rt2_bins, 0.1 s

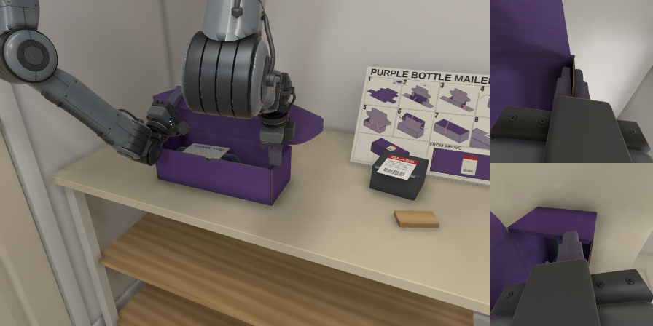R 264 -172 124, 25 6 -97, -94 -20 -26, 0. L 338 153 236, 89 2 46, -46 -1 89, 6. Base. Camera -515 -485 567, 78 40 -47, 44 -90 -3

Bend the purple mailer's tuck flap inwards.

0 128 128 128 128 128 128 254 127 128 129 128 138 128 255 128 128 128
